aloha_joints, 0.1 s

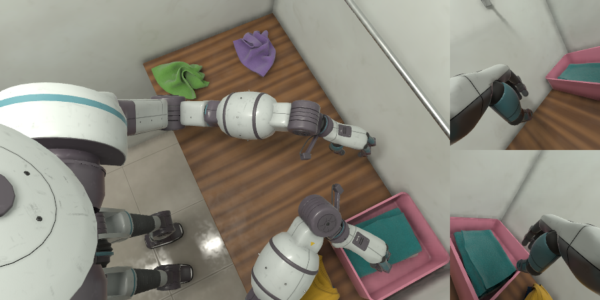R joints 41 13 -41 106 -32 -104 68, 701 -110 186, 27 -25 -93, 70 -62 37, 40, tips 22 28 153, 30 88 155, 6 88 155. L joints 30 26 -15 109 22 -57 11, 747 197 182, 36 -9 -93, -90 23 -37, 36, tips 21 -30 153, 30 -86 155, 6 -87 154. Torso joints 535. Base. Camera 302 -74 1148, 5 33 -94, 99 -14 0
[0.521, 0.461, -0.270, 1.898, 0.384, -0.986, 0.185, 0.31, 0.021, -0.030, 0.153, 0.030, -0.086, 0.155, 0.006, -0.087, 0.154, 0.707, 0.232, -0.724, 1.858, -0.556, -1.813, 1.184, 0.34, 0.022, 0.028, 0.153, 0.030, 0.088, 0.155, 0.006, 0.088, 0.155, 0.535, 0.000, 0.000, 0.000]

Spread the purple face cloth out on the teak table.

[0.520, 0.463, -0.269, 1.898, 0.387, -0.984, 0.185, 0.31, 0.021, -0.030, 0.153, 0.030, -0.086, 0.155, 0.006, -0.086, 0.154, 0.708, 0.231, -0.726, 1.858, -0.559, -1.815, 1.183, 0.34, 0.022, 0.028, 0.153, 0.030, 0.088, 0.155, 0.006, 0.088, 0.155, 0.535, -0.004, 0.005, 0.054]
